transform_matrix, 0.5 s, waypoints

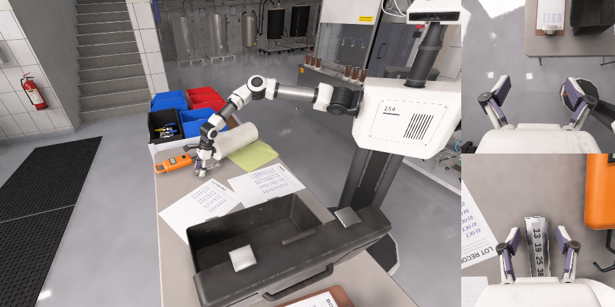R 454 -800 14, 27 -21 -94, -61 -79 0, 67. L 587 228 472, 46 -34 -82, -71 -70 -10, 96. Camera 1122 -226 683, -72 -42 -56, -47 88 -6
right matrix: 0.743 -0.610 0.274 0.454 -0.573 -0.792 -0.210 -0.800 0.345 -0.001 -0.939 0.014; gripper: 0.067
left matrix: 0.543 -0.705 0.456 0.587 -0.627 -0.702 -0.339 0.228 0.559 -0.102 -0.823 0.472; gripper: 0.096

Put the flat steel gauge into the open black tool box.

right matrix: 0.744 -0.610 0.272 0.454 -0.574 -0.792 -0.208 -0.800 0.343 -0.001 -0.939 0.018; gripper: 0.027
left matrix: 0.542 -0.705 0.457 0.587 -0.626 -0.702 -0.340 0.229 0.561 -0.102 -0.822 0.472
